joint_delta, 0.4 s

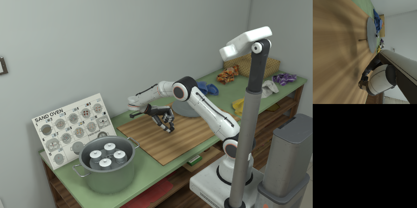R joints -9 53 74 -78 113 45, 594 -64 43, -66 -18 -73, 27 -96 0, 4, tips 22 50 176, 22 87 178, 10 64 89, -15 61 80, -32 59 72. Torso joints 470. Base. Camera -504 925 1110, 67 -54 -51, -64 -77 -2

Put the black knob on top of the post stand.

R497594379385665320496t501510497i501490498m500500500r501500500l501500500 B500500500
